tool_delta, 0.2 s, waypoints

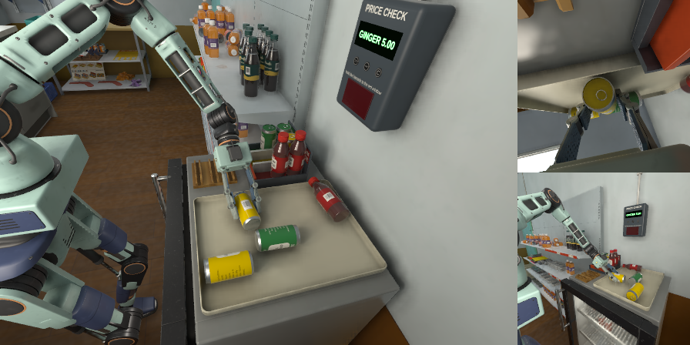R -9 499 441, 29 58 -76, 93 0 36, 50. Base. Camera 536, 3 64 77, 100 -5 0

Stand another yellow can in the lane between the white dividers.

R485503489502509496499 B500500500
